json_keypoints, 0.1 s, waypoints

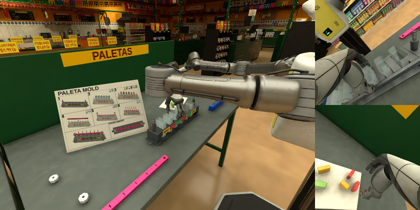R 792 -255 929, 0 1 -100, 100 4 0, 64, tips 12 12 134, 26 94 135, 6 91 135, -11 43 72. L 570 108 893, 0 -1 -100, 100 -1 0, 58, tips 12 -11 134, 26 -85 135, 7 -85 135, -11 -47 61. Base. Camera 122 742 1328, 60 -67 -44, -75 -67 -1
{"right": {"points": [792.1, -255.5, 1048.9, 749.7, -256.3, 929.0, 833.8, -253.0, 928.8], "thumb": [12.3, 12.0, 133.9], "index": [25.6, 93.8, 135.2], "middle": [6.4, 90.9, 135.3], "ring": [-10.9, 43.2, 71.6]}, "left": {"points": [569.7, 109.3, 1012.5, 608.6, 107.7, 892.5, 530.6, 108.7, 892.6], "thumb": [12.2, -11.3, 133.9], "index": [25.6, -85.4, 135.4], "middle": [7.3, -85.5, 135.3], "ring": [-10.9, -46.8, 60.9]}, "base": [0.0, 0.0, 0.000]}

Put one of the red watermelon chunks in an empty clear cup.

{"right": {"points": [792.0, -255.0, 1016.5, 752.4, -256.0, 896.6, 831.2, -253.1, 896.5], "thumb": [12.9, 13.8, 133.9], "index": [25.6, 87.8, 135.3], "middle": [6.4, 87.9, 135.3], "ring": [-11.0, 43.6, 71.6]}, "left": {"points": [570.0, 108.5, 1020.6, 612.8, 108.1, 900.5, 526.5, 108.4, 900.8], "thumb": [11.5, -8.4, 133.9], "index": [25.6, -90.4, 135.3], "middle": [7.2, -91.3, 135.3], "ring": [-10.9, -44.0, 67.3]}, "base": [-0.6, 0.5, 0.000]}
